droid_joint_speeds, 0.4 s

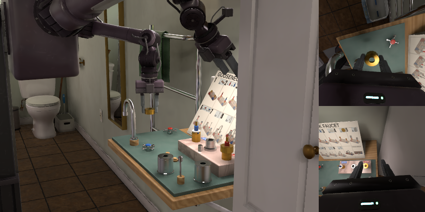R joints 131 67 -125 125 -60 -17 -39, 532 -255 348, 63 3 -77, 5 -100 0, 53. L joints 74 48 -88 92 -80 -11 23, 484 240 128, 0 0 -100, 94 -33 0, 41. Torso joints 880. Base. Camera -127 -1214 522, 40 89 -23, 91 -41 -1

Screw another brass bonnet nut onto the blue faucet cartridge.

[-0.02, 0.01, -0.01, 0.01, 0.02, -0.03, 0.00, 0.52, 0.57, -0.60, -0.72, -0.21, 0.30, 0.42, 2.29, 0.73, 0.012, 0.000, 0.000, 0.000]
